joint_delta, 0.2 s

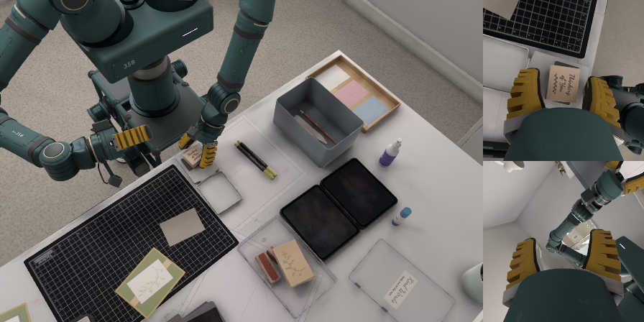R joints 91 97 89 113 148 -55 47, 466 -231 242, 26 97 0, -55 15 -82, 67. L joints -10 68 6 107 95 9 11, 480 -117 38, 6 -58 -81, -100 -9 -1, 62. Torso joints 114. Camera 991 -418 1037, -36 34 -87, 64 77 4

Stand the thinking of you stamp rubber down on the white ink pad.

R500500500500500500500499 L500498501501496499504499
